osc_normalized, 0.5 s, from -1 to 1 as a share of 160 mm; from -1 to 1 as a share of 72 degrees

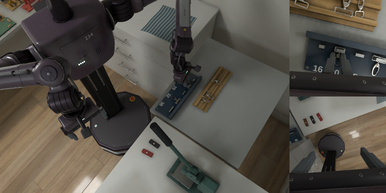R 416 -156 378, 0 0 -100, 0 -100 0, 110. L 369 349 29, 24 11 -97, 38 -92 -1, 13. Base. Camera 790 -106 1090, -42 20 -88, 61 79 -11

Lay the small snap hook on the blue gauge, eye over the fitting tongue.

[0.000, 0.000, 0.000, 0.000, 0.000, 0.000, -1.00, 0.000, -0.002, -0.013, -0.001, 0.001, 0.007, 0.81, 0.000, 0.000, 0.000]
